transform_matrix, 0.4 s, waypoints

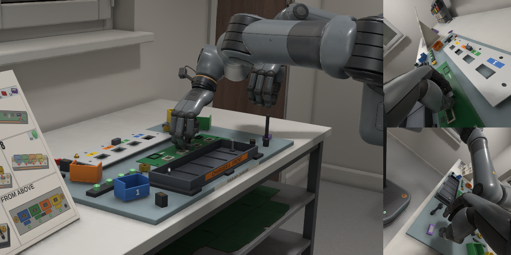R 455 -260 118, 0 1 -100, 9 100 1, 26, tips 17 25 124, 25 68 124, 6 68 125, -15 69 121. L 592 -46 33, -1 0 -100, -4 -100 0, 14, tips 17 -32 124, 25 -63 125, 6 -63 124, -13 -40 67. Base. Camera -139 1297 476, 45 -85 -26, -88 -48 4
right matrix: -0.996 0.094 -0.001 0.455 0.094 0.996 0.010 -0.260 0.002 0.010 -1.000 0.118; gripper: 0.026; thumb: 0.017 0.025 0.124; index: 0.025 0.068 0.124; middle: 0.006 0.068 0.125; ring: -0.015 0.069 0.121
left matrix: 0.999 -0.042 -0.005 0.592 -0.042 -0.999 -0.004 -0.046 -0.005 0.005 -1.000 0.033; gripper: 0.014; thumb: 0.017 -0.032 0.124; index: 0.025 -0.063 0.125; middle: 0.006 -0.063 0.124; ring: -0.013 -0.040 0.067
base: 0.000 0.000 0.000

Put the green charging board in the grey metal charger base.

left matrix: 0.999 -0.043 -0.005 0.592 -0.043 -0.999 -0.005 -0.047 -0.005 0.005 -1.000 0.030; gripper: 0.000; thumb: 0.019 -0.054 0.116; index: 0.024 -0.052 0.121; middle: 0.006 -0.053 0.120; ring: -0.013 -0.040 0.065
